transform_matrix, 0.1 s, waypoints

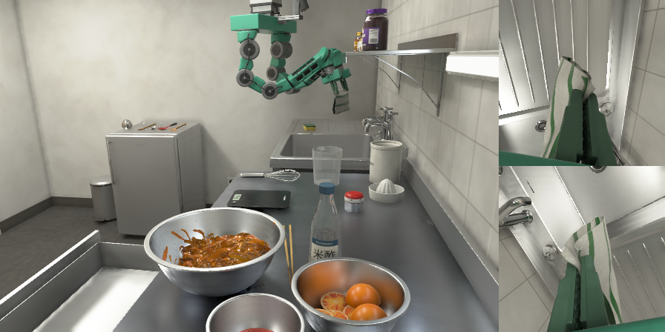R 480 -77 1137, 34 -11 -94, -94 -1 -34, 2. L 480 161 1135, 34 11 -93, 94 -2 34, 3. Base. Camera 1073 -2295 1360, -45 85 -27, 89 46 -3
right matrix: -0.022 -0.941 0.337 0.480 -0.994 -0.015 -0.107 -0.077 0.105 -0.338 -0.935 1.137; gripper: 0.002
left matrix: -0.021 0.941 0.339 0.480 0.994 -0.017 0.108 0.161 0.108 0.339 -0.935 1.135; gripper: 0.003
base: 0.000 0.000 0.000

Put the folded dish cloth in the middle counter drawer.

right matrix: -0.016 -0.941 0.339 0.479 -0.994 -0.022 -0.107 -0.077 0.108 -0.338 -0.935 1.137; gripper: 0.000
left matrix: -0.020 0.940 0.340 0.480 0.994 -0.017 0.108 0.161 0.107 0.340 -0.934 1.135; gripper: 0.007
base: -0.029 -0.090 -0.292
